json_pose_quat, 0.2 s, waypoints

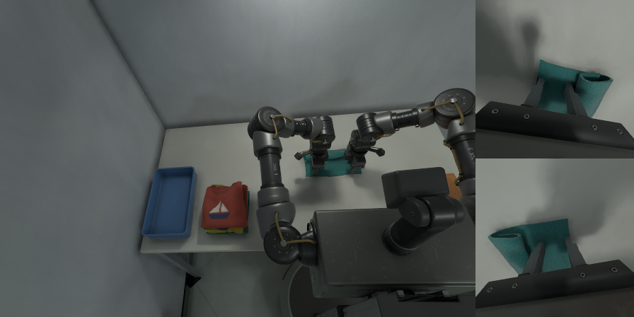R 493 -78 18, 0 0 -100, -100 2 0, 40. L 497 83 18, 0 0 -100, 100 -2 0, 41. Base. Camera -127 278 1074, 55 13 -83, 1 -99 -14
{"right": {"position": [0.493, -0.078, 0.018], "rotation": [0.001, -0.700, 0.714, -0.001], "gripper": 0.040}, "left": {"position": [0.497, 0.083, 0.018], "rotation": [0.001, -0.714, -0.700, -0.002], "gripper": 0.041}, "base": [0.000, 0.000, 0.000]}

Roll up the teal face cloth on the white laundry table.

{"right": {"position": [0.494, -0.078, 0.016]}, "left": {"position": [0.496, 0.083, 0.016]}}
